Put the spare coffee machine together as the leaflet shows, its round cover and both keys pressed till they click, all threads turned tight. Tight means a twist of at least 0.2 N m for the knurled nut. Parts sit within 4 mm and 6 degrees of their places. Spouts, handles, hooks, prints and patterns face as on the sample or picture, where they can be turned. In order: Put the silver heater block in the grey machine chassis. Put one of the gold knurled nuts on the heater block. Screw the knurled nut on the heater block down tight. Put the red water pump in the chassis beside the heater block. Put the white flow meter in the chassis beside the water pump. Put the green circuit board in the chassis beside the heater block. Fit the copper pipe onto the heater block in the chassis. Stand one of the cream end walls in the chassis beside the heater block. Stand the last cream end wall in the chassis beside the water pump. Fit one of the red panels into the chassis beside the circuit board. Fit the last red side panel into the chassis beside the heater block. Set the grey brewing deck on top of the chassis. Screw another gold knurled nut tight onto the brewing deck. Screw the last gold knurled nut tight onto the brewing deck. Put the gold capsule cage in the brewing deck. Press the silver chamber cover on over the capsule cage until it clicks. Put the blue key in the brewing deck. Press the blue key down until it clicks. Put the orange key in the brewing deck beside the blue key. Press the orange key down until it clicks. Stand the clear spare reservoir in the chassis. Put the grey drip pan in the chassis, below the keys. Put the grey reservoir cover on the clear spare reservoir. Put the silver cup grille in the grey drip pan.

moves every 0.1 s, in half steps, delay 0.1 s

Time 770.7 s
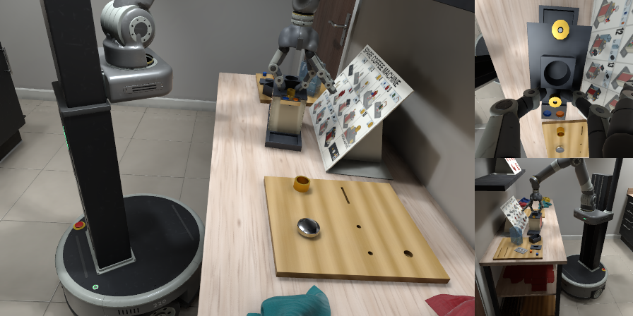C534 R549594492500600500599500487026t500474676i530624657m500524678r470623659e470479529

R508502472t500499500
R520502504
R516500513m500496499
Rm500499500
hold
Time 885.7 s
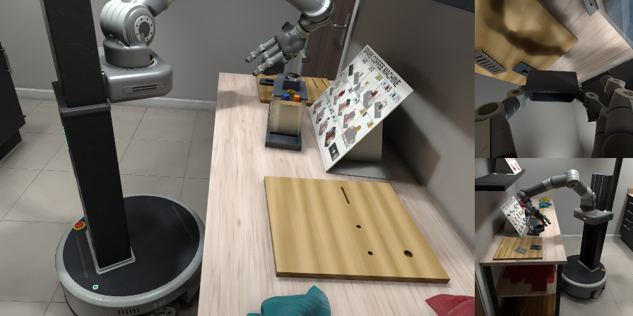C534 R541601567461581544419493442081t500443676i530595676m500547678r470595676e483512563

R406502444492538509500
R427512415501534504500
R445518394506528500500
R459522388509524498500e534482463
R467524386510520494500e553486449
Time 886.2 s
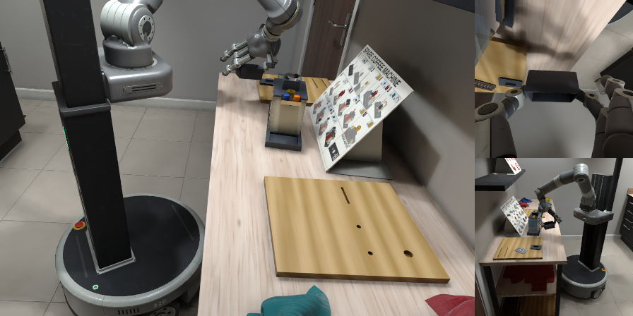C534 R520602546474580555405489472081t500443676i530595676m500547678r470594676e469502565

R473522383512518492500e564484434
R477520388511516491500
R479520394511516491500e574500423
R482520399509514492500e573508419
R483520404508514491500e565506410
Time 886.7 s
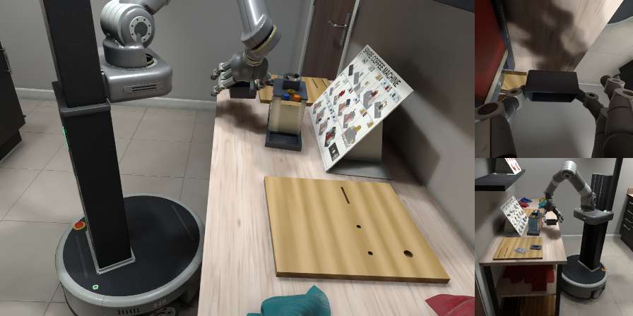C534 R514608516492574567401499489081t500443676i530595676m500547678r470594676e487499546

R485518407508514491500
R488516407506514492500
R496518403506514492500
R507518398505516493500
R523516393503516495500
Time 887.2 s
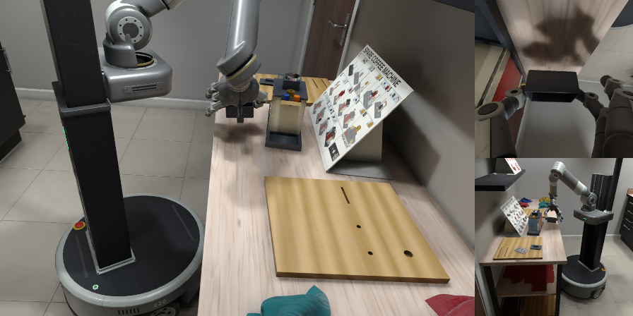C534 R512613489508568573400509503081t500443676i530595676m500547678r470594676e503502517

R553510409497514500500
R581504432490510506500
R605498465485506510500
R614496488483502514500e524548558
R604506508483500514500e525554563
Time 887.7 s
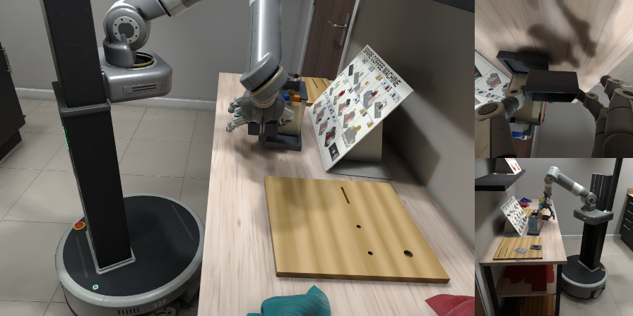C534 R532615470511572568401505512081t500443676i530595676m500547678r470594676e512511504

R585520522488500510500e522554555
R551526525494502505500e516544539
R520526523e506526529
R506516516e502510517
R501506507499500498500
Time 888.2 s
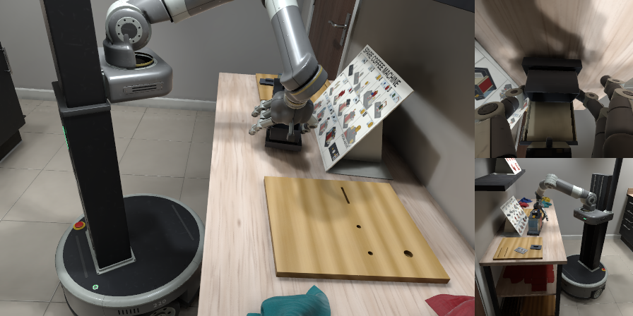C534 R547621474505578563401498511081t500443676i530595676m500547678r470594676e517523515

hold
hold
hold
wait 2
R498500501508500503500
R498502504514500507500
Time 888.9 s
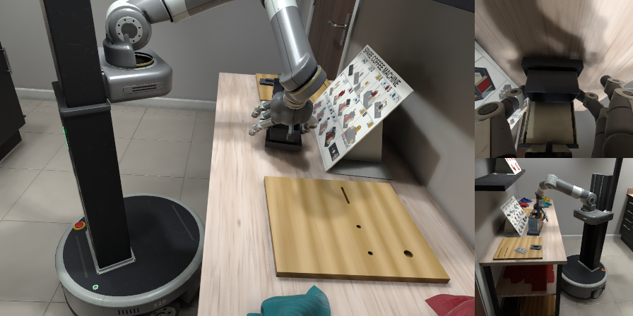C534 R548621474506578562401498511081t500443676i530595676m500547678r470594676e517524516

R500504500
R498506501
R500504503
R502504499
R508502493
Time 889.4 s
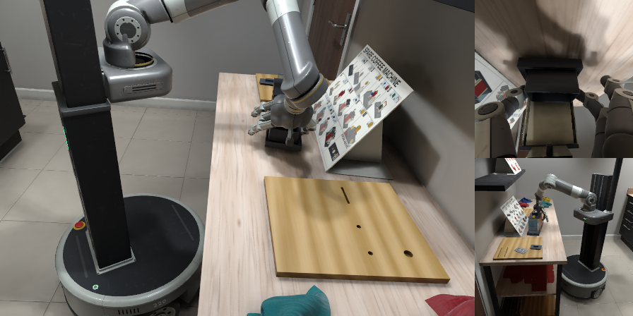C534 R547622475504574567401495511081t500443676i530595676m500547678r470594676e518524512

R511500491
R508500493
R503500497
R503502500496500498500
R501504502493500495500
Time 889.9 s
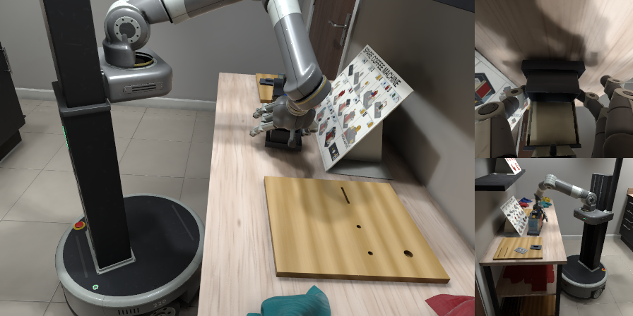C534 R548623474503574567401494511081t500444676i530595676m500548678r470594676e518525510

R498508504492500494500
R497510503492500497500
R497506503
Rt500524497m500460490
hold
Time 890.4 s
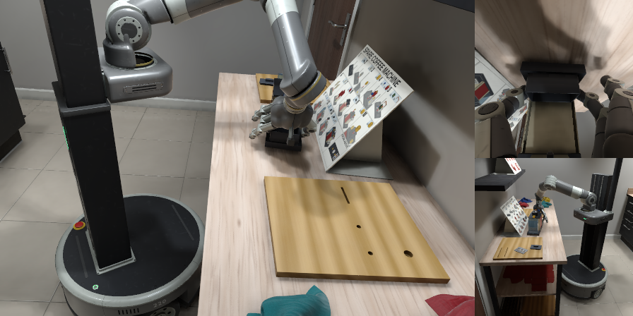C534 R548624475505578562401498511081t500444676i530595676m500548678r470594676e518526516

R500502500
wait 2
Rt500512499m500479497
Rt500499500m500499500
Rt500499500m500501500
Rt500498500m500503500
Rt500497501m500503500
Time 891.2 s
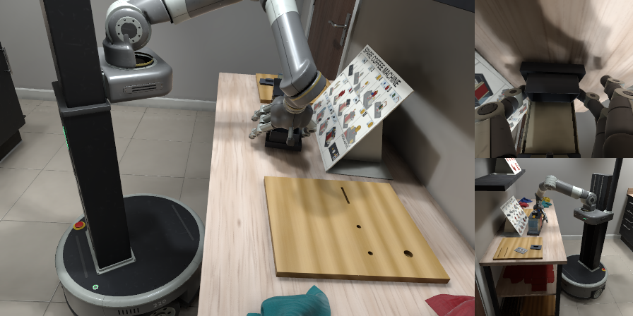C534 R548624475505578562401498511085t500442676i530595676m500550678r470594676e518526516

hold
R499494496
R498482489t500497500i500513493m500508500r500514493
R497472481t500496499i500520489m500509500r500517491
R497470481t500497499r500517490
R498478486t500499499i500515490r500516489
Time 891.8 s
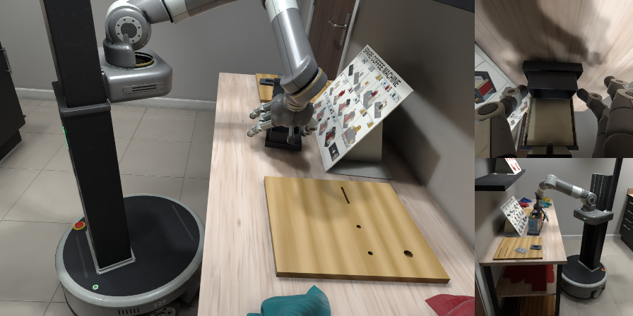C534 R548621472505578562401498511097t500438677i530604671m500557678r470604672e517524514

Ri500512491r500514490
Ri500510492r500511492
Rr500506495
hold
R499492496t500493500m500508500
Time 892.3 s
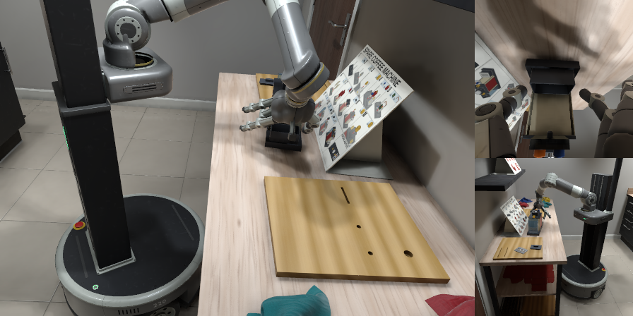C534 R547618470505578562401498511101t500436676i530623658m500561678r470623658e517522512

R498478486t500492500i500501499r500502498
R495458470r500503497
R492436454
R493416443
R492404436
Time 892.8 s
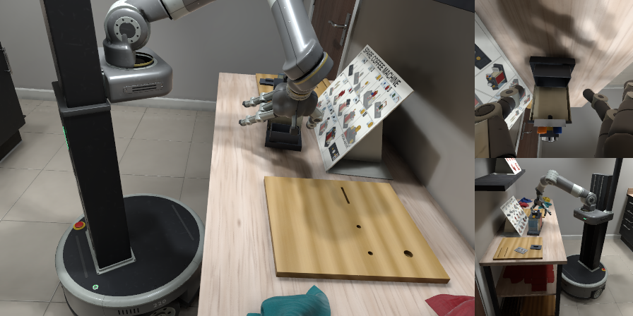C534 R546609464506578562401498511115t500430676i530624657m500568678r470622659e514515507

R492398436500496500500
R491394444497490500500
R494410481492474499500
R500440540486452499500
R506472587483438499500e474470570
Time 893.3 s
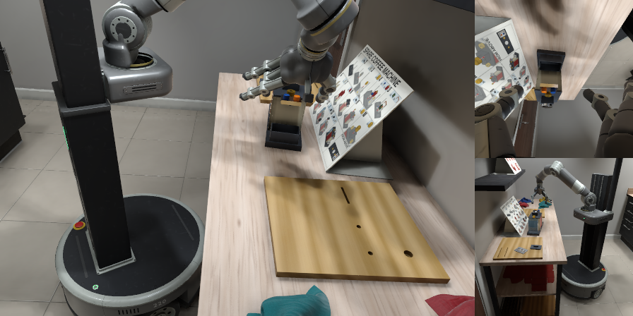C534 R544582450500580560400499502116t500429676i530625657m500568678r470622659e504500495

R508492610482434497500e475478593
R506502614482434494500
R506506614485436492500
R506506614487436491500
R505504612485436489500
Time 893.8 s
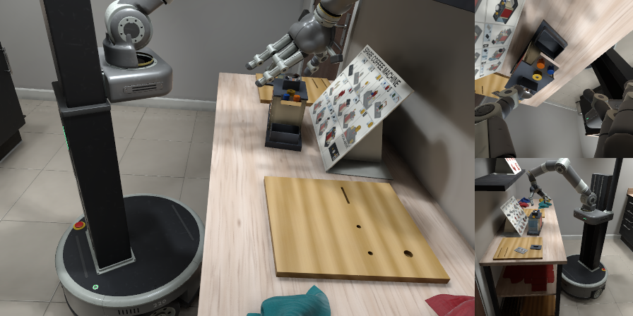C534 R545579477474589536417499444116t500429676i530625657m500568678r470622659e494492518

R503504614488438486500
R503504614490438485500
R503506611491436484500
R502504612494436481500
R500504611497438481500
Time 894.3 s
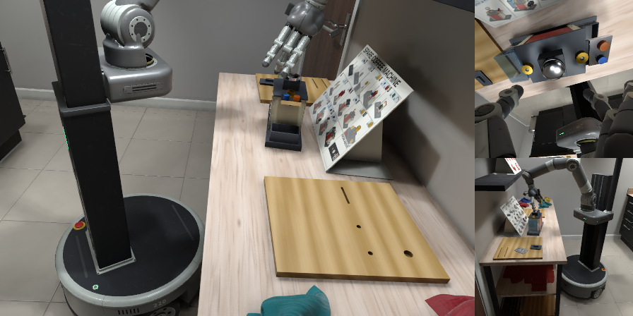C534 R546581508473596508466498406116t500429676i530625657m500568678r470622659e476486537

R501504608500438482500e438484530
R502506609501438480500e442486521
R500506611503438482500
R501504608506436482500
R502504607508436482500
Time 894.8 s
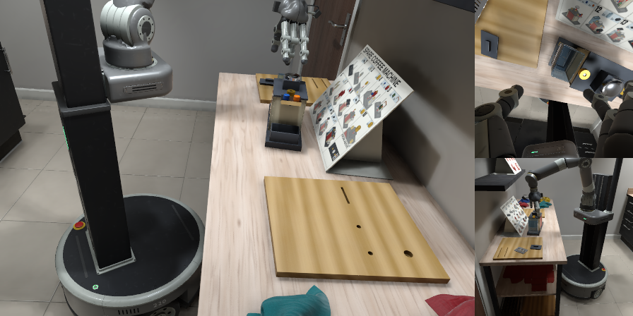C534 R546582539491599495527498404116t500429676i530625657m500568678r470622659e460481544

R501504605511438482500
R501506605513438484500
R501506605515438487500
R504506605516438488500
R504512602518438490500
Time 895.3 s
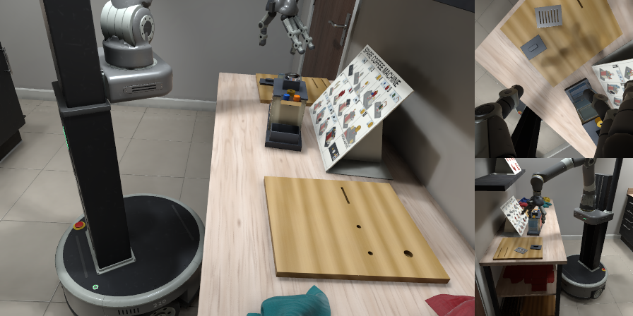C534 R547584569506600505578498438116t500429676i530625657m500568678r470622659e454479543

R505528601519438491500
R505556585517450496500
R504592557511466498500
R504608529509482498500e542538533
R502608506
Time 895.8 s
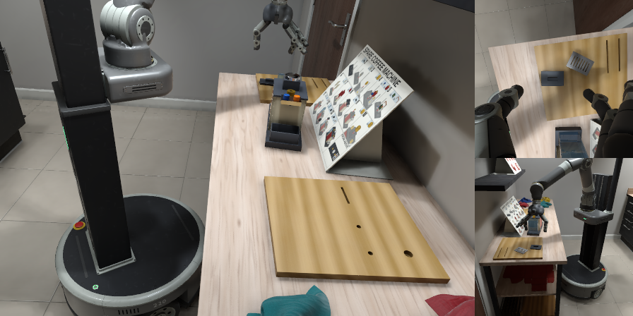C534 R547597595505598521599498485116t500429676i530625657m500568678r470622659e462484547

R500590497
R502562493
R502536493
hold
hold
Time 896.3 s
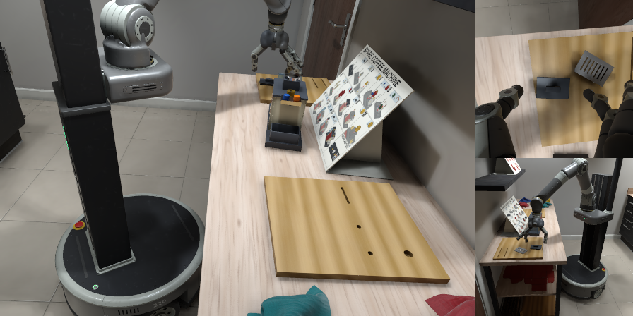C534 R548617596505597524599498487116t500429676i530625657m500568678r470622659e469492552

hold
hold
R500500500
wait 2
R502510499t500511500m500492500r500503498
R502522496t500515500m500488500
R502528496t500513500m500488500
